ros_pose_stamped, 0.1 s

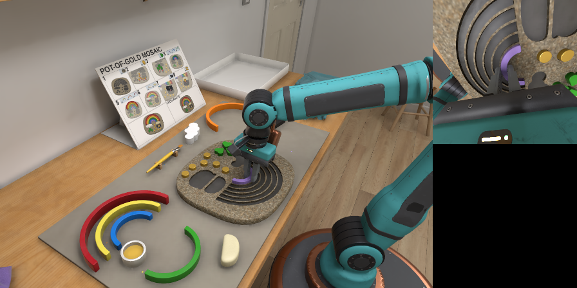R 339 230 44, 2 1 -100, 97 25 2, 13. Camera -124 783 645, 61 -55 -57, -65 -76 2
pose: {position: {x: 0.3393, y: 0.2304, z: 0.0443}, orientation: {x: 0.610, y: 0.792, z: 0.008, w: 0.005}}
gripper: {position: 0.0135}

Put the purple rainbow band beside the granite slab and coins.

pose: {position: {x: 0.3392, y: 0.2302, z: 0.0433}, orientation: {x: 0.610, y: 0.792, z: 0.011, w: 0.008}}
gripper: {position: 0.0235}
